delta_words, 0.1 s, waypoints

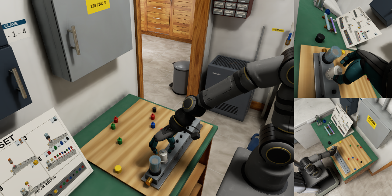R 46 645 590, 0 100 0, -100 0 -10, 39, tips 13 13 104, 17 65 105, 4 65 105. Base. Camera 1579, -1 57 82, 100 2 0

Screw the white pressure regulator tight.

R down 16 cw 1 open 1t500500500m500500500 B500500500
